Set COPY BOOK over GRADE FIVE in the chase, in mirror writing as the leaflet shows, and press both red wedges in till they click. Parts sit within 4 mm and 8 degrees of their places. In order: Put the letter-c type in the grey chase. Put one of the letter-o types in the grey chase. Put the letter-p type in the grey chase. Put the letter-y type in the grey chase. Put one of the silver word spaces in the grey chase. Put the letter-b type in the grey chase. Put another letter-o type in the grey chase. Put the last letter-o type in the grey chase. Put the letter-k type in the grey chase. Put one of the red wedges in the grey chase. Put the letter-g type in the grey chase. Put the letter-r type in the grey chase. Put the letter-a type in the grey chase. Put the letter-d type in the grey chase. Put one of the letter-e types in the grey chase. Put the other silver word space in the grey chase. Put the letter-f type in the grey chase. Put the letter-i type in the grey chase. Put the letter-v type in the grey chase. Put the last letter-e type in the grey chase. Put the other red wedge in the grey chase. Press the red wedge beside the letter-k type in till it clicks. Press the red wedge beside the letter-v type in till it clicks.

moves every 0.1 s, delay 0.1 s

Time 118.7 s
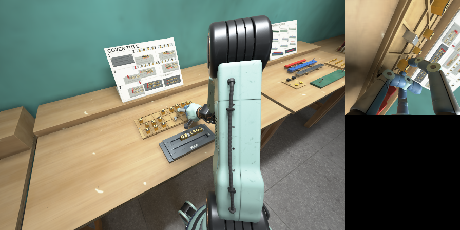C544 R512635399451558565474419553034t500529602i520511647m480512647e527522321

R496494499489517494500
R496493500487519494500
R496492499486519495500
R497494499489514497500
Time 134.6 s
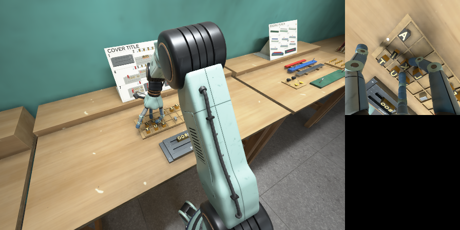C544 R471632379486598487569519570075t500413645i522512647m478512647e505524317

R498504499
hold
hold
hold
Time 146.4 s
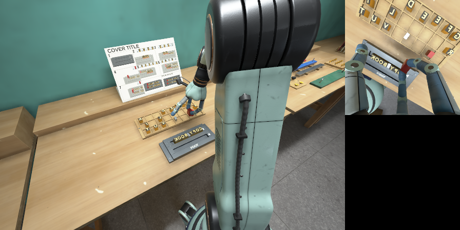C544 R515612374478598501586518548067t500413645i517510647m484508647e521512299

R471502454503501502500
R472507454503501502500
R473514457503501503500
R477519464503500503500
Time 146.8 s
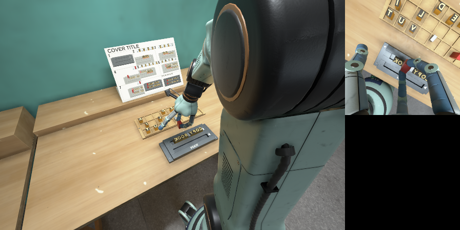C544 R501615352475597507586518548067t500413645i517510647m484508647e520507275

R485519476
R492517488501500501500
R497512496
R499506499
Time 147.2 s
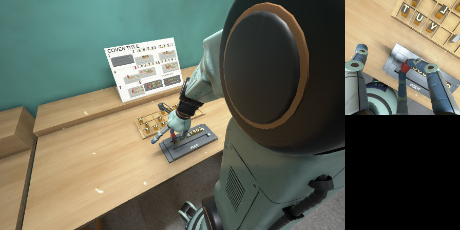C544 R497622345474596510585518549067t500413645i517510647m484508647e521506272

hold
R500501500
hold
hold
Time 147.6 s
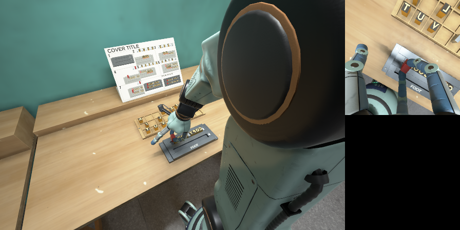C544 R497623345474596509585519549067t500413645i517510647m484508647e521506273

R500505499501496500500
R500510498503493500500
R500510499502495500500
R500507500
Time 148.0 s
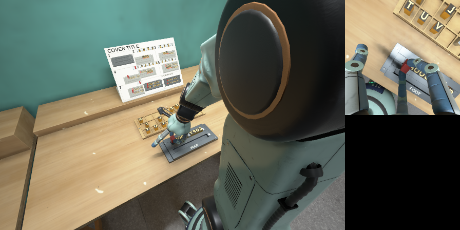C544 R497625345473596510582517554067t500413645i517510647m484508647e520506274

R500505500
R500503499
R501502498
R501501497500500499500
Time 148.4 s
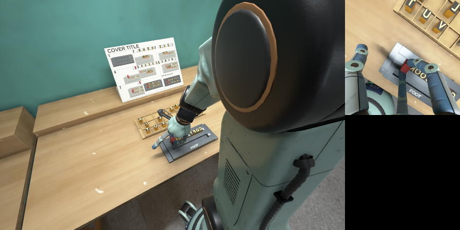C544 R497627345473596510582518555067t500413645i517510647m484508647e520507276

R500501500496500497500
R498502503491500495500
R497504506488500494500m501500499
R497504506488500494500
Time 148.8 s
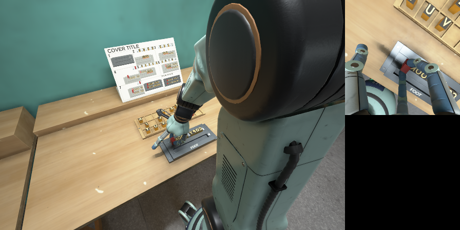C544 R497628345478598502583518553067t500413645i517510647m484509647e519507279

R498503504492500496500m502500498
R500503502i494499498m506499498
Ri496499498m510499496
R500501499500500500500m510500497
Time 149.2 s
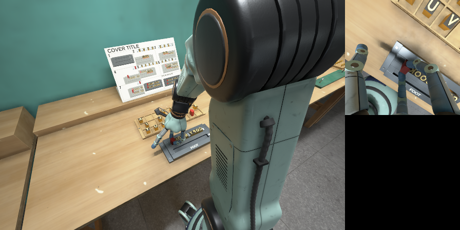C544 R496629346483598492583519552068t500413645i515510646m482509647e517509288

hold
R500500500
Ri504502499m496502499
hold
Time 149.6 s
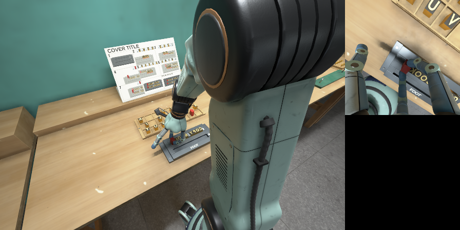C544 R496629346483598492583519552068t500413645i517510647m484509647e517509288

hold
Ri504503500m495502500
Ri502501501m497501501
Rm499501501
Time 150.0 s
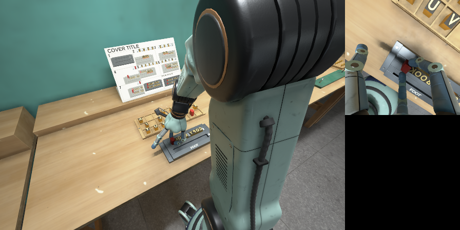C544 R496629346483598492583519552076t500413645i522513646m478512646e517509288

hold
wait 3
R500491501i500499500
R502482504
R505473512500502500500
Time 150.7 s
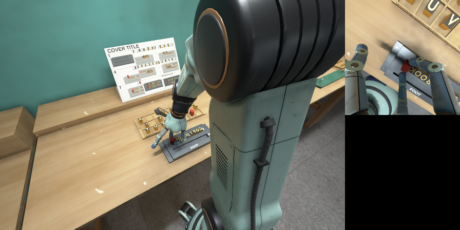C544 R496627346483598492583519552076t500413645i522513647m479512647e518508285

R508468523499503500500
R512470533499504500500
R515477540500505500500
R517483545500506499500
